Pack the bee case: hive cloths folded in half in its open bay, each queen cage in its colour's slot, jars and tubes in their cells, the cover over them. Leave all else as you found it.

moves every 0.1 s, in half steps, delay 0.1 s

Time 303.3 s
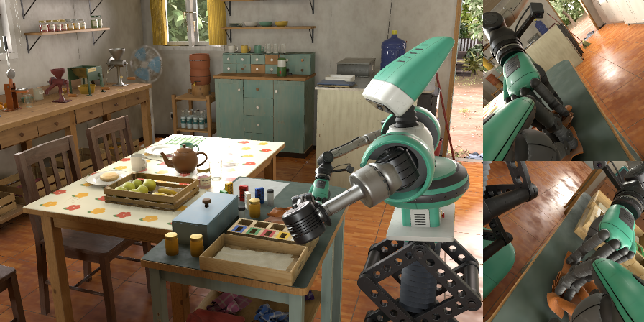C517 R575696702500600499465499406027t515527624i524570626m507569625r490540566l478539560e655622753 L566696681511595529467531411000t515452622i524453625m506452624r490457556l478458551e540641565

Rt500504500m500495500
Rt500503500m499494500
Rt500503500m499499499
Rt500504500
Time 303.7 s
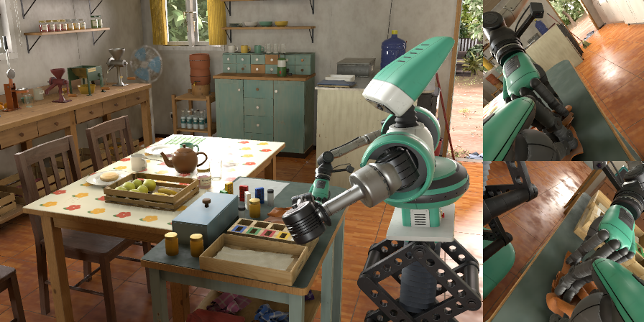C517 R575696702500600499465499406022t515532624i524569626m507567626r490540566l478539560e655622753 L566696681511595529467531411000t515452622i524453625m506452624r490457556l478458551e540641565

Rm500499499
Rt500504500m500499500
Rt500503500m500500501
Rt500503500m500500501
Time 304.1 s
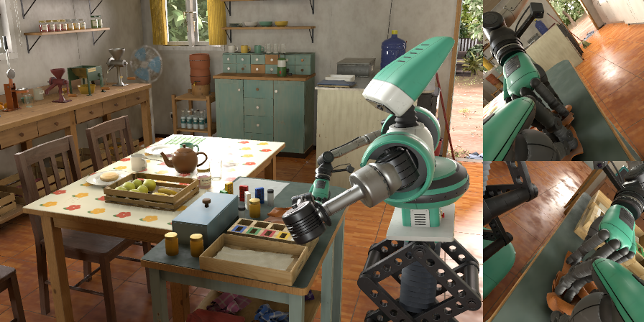C517 R575696702500600499465499406018t515536624i524570626m506568625r490540566l478539560e655622753 L566696681511595529467531411000t515452622i524453625m506452624r490457556l478458551e540641565

Rt500503500m500499500
Rt500503500m500500499
Rt500503500m500500499
Rt500504500
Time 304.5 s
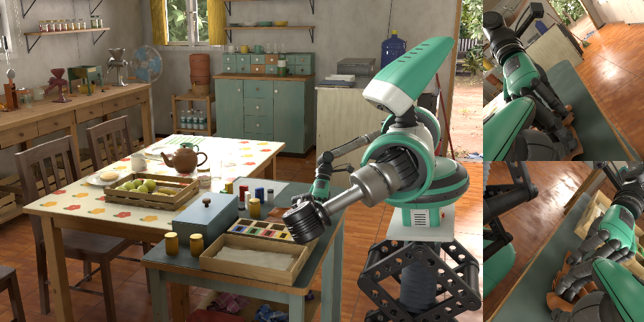C517 R575696702500600499465499406015t515539624i524570626m506568625r490540566l478539560e655622753 L566696681511595529467531411000t515452622i524453625m506452624r490457556l478458551e540641565

Rm500501501
Rt500505500
Rt500505500
hold
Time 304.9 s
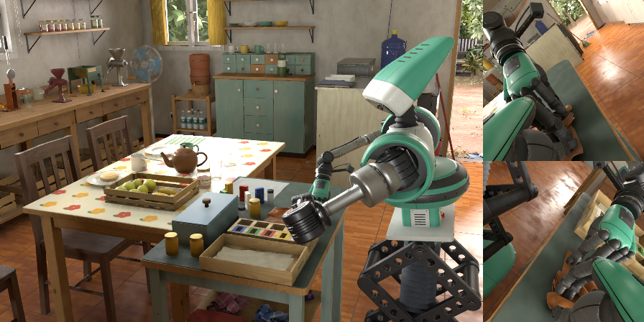C517 R575696702500600499465499406012t515543625i524571626m506569625r490540566l478539560e655622753 L566696681511595529467531411000t515452622i524453625m506452624r490457556l478458551e540641565

Rt500504499
Rt501508497i499494499m500495499l500500499
Rt502518493i498487497m500489497r500500497l501500497
Rt502524489i498484496m499486495
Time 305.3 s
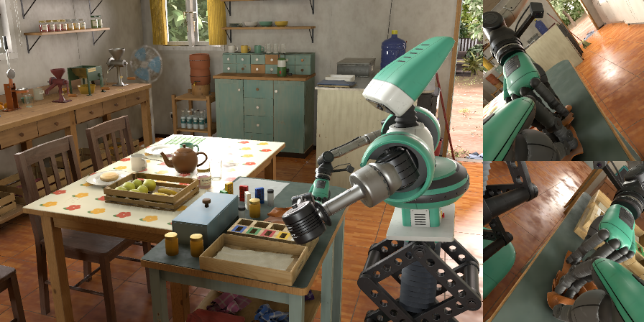C517 R575696702500600499465499406009t515546624i524570626m506568625r490540566l478539559e655622753 L566696681511595529467531411000t515452622i524453625m506452624r490457556l478458551e540641565

Rt502520491m499489496r500500497
Rr500500497l501500497
hold
Rr500500497
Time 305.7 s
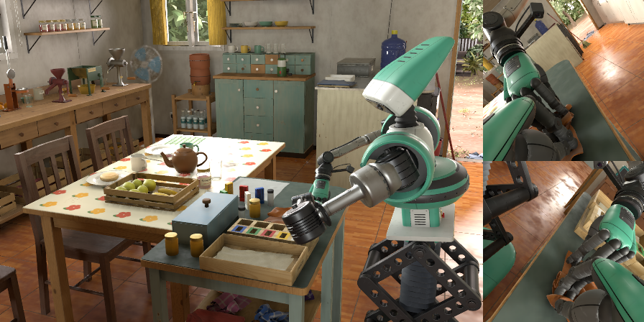C517 R575696702500600499465499406001t516550623i524566625m506566625r491540562l479539556e655622753 L566696681511595529467531411000t515451622i524453625m506452624r490457556l478458551e540641565

Rr500500497l500500498
Rl500500498
Rr499501498l500501498
hold
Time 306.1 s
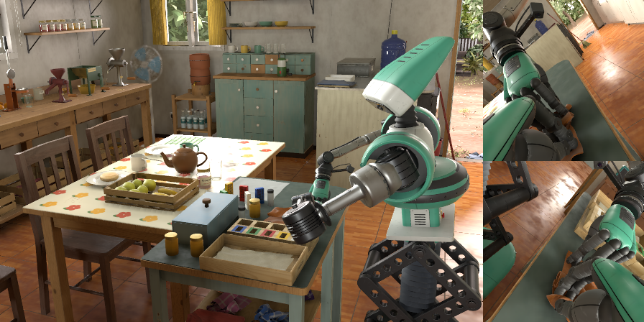C517 R575696702500600499465499406001t516551623i524566625m506566625r490540558l479540552e655622753 L566696681511595529467531411000t515451622i524453625m506452624r490457556l478458551e540641565

R503502505r499501499l500501499
R503496510r500501499l500501499 L499506503
R504494513
R506492517r500501499l500501499
R506494517r500501499
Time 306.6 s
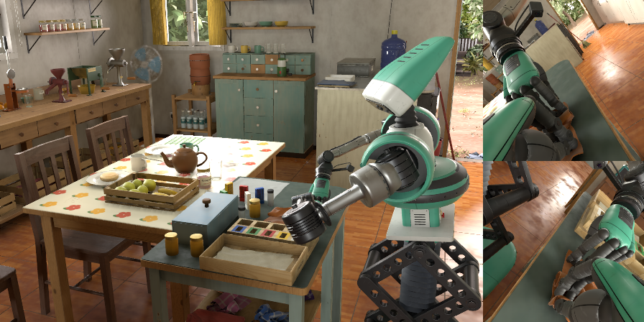C517 R576695704500600500465500406001t516551623i524566625m505566625r490541557l478541552e656621753 L566696681511595529467531411000t515452622i524453625m506452624r490457556l478458551e540641565

R506496517
R507498519r500502499 L498508501
R508498521
R510498520
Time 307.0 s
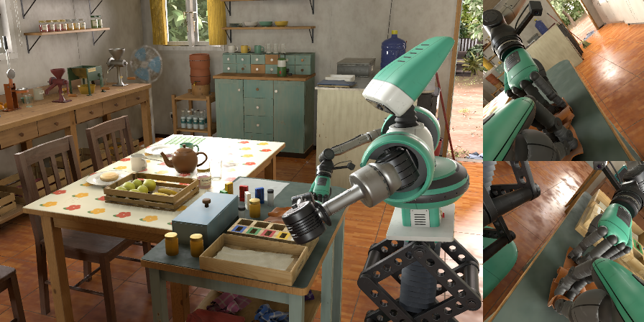C517 R577694708500600500465500406001t516550623i524566625m505566625r490543556l478542551e659619753 L566696681511595529467531411000t515451622i524453625m506452624r490457556l478458551e540641565

R509500518
R507502514
hold
R500500504
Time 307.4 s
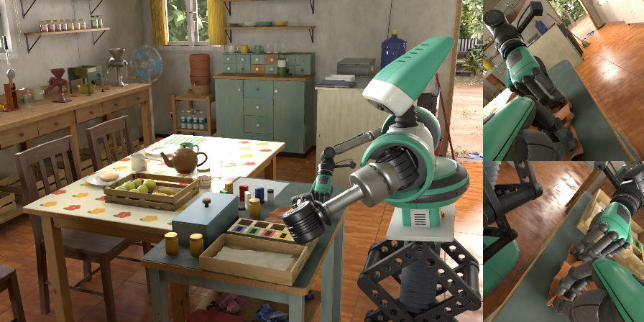C517 R579694711500600500465500406001t516550623i524566625m505566625r490543556l478542551e660618753 L566696681511595529467531411000t515451622i524453625m506452624r490457556l478458551e540641564

hold
R498500501
hold
hold
R498502501
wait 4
R502500508500502500500
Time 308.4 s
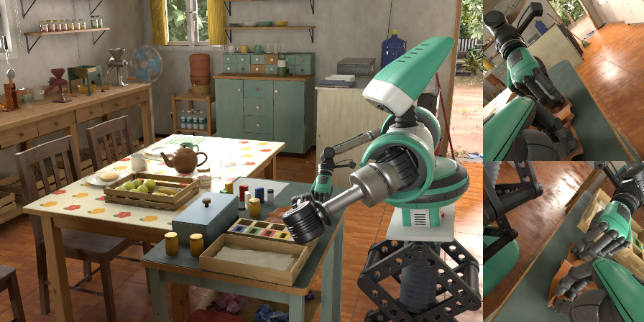C517 R579694711500600500465500406001t516550623i524566625m505566625r490543556l478542551e660618753 L566696681511595529467531411000t515451622i524453625m506452624r490457556l478458551e540641564

R505500515500504500500
R507500519500504500500
R508500521500504500500
R508500521500506500500
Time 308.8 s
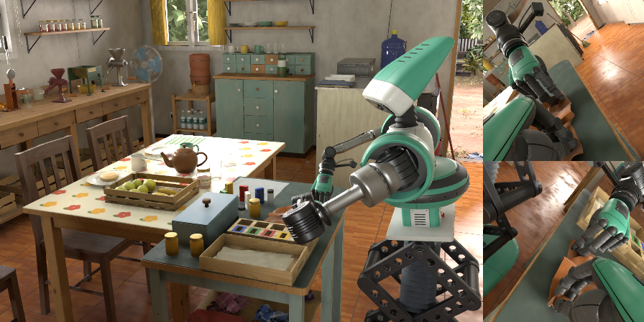C517 R580694714500600500462500407001t516550623i524566625m505566625r490543556l478542551e662617752 L566696681511595529467531411000t515451622i524453625m506452624r490457556l478458551e540641564

R509500522500506500500
R509500522500506500500
R507500523
R507500523500504500500
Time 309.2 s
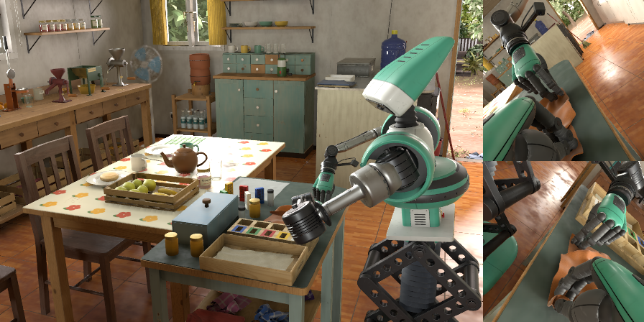C517 R582694719500600500459500409001t516550623i524566625m505566625r490543556l478542551e665615752 L566696681511595529467531411000t515451622i524453625m506452624r490457556l478458551e540641564

R508500521500506500500
R508502521
R506502517500504500500
R503500512
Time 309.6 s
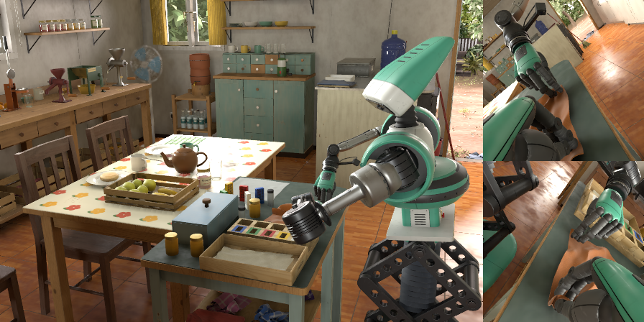C517 R584694723500600500456500410001t516550623i524566625m505566625r490543556l478542551e667614751 L566696681511595529467531411000t515451622i524453625m506452624r490457556l478458551e540641564

hold
hold
hold
hold
L498484501496500502500
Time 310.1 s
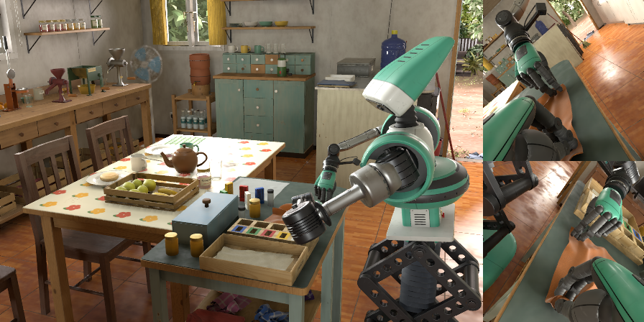C517 R584694723500600500456500410001t516550623i524566625m505566625r490543556l478542551e668614751 L566696681511595530467531411000t515451622i524453625m506452624r490457556l478458551e540641565

L496460502495500503500t504472483
L494448505493498503500t503480489i496510495m499509494r500501502l501501501
L492450506492498502500t501495498i498502499m500502499r500504504l501502505e486470513
L486454511490496503500t500512502i499491500m501491501r500502508l500501505e485468520
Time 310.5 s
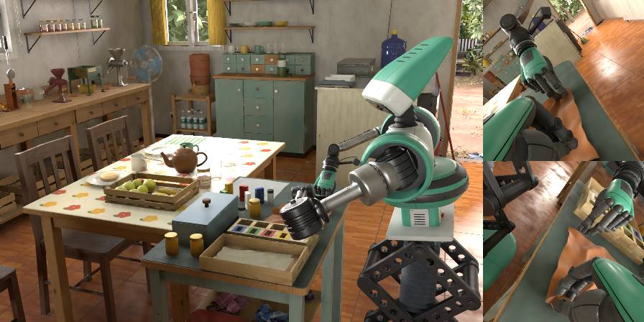C517 R584694723500600500455500410001t516550623i524566625m505566625r490543556l478542551e668614751 L564688682509596525467527409000t515448621i525453624m503454622r490458558l478459553e537637566

L476458518490494503500t500512504i499492502m503492503r500501507l500501504e484470528
L465464528490494503500t500517503i500490500m501490502r500500505
L458466533490494503500t500514504i500495501m501493503l500500502
L458472538488494503500t499520504i501490501m501487503r500500502
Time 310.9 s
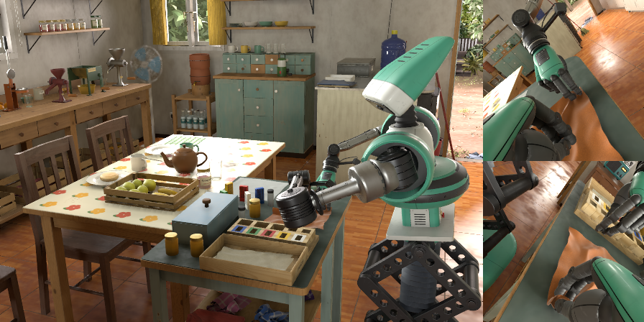C517 R584694723500600500456500410001t516550623i524566625m505566625r490543556l478542551e668614751 L558680687506598518471519406000t516457623i524443625m505446624r490460565l478460557e534631572

L458482538489492505500t499508501i500498500m501495501r500500501
L460490542489492505500t500508501i499494500m500493500l501500501
L465496542490492503500t500502501i499499500m500499500
L469498546490494503500t500507500i499493500m500494500
